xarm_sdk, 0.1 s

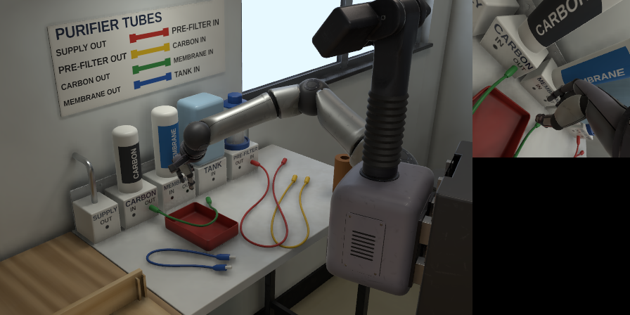R 599 -174 104, -6 -17 -98, 91 -42 2, 19, tips 13 17 105, 13 61 106, 6 36 62, -9 33 55. Base. Camera -151 869 767, 45 -79 -42, -87 -49 -1
arm.set_servo_cartesian([598.9, -174.0, 103.9, 178.9, 10.5, 65.2])
arm.set_gripper_position(201)
arm.move_thumb(12.9, 17.2, 104.8)
arm.move_index(12.9, 61.5, 105.5)
arm.move_middle(5.6, 36.4, 61.8)
arm.move_ring(-8.6, 33.4, 55.0)
base.move(0.0, 0.0, 0.0)

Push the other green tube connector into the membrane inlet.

arm.set_servo_cartesian([586.8, -189.3, 100.5, 179.5, 19.9, 83.9])
arm.move_thumb(13.1, 17.2, 104.9)
arm.move_index(13.0, 61.1, 104.7)
arm.move_middle(5.6, 36.1, 61.7)
arm.move_ring(-8.7, 33.7, 54.6)
base.move(0.1, 0.0, 0.0)
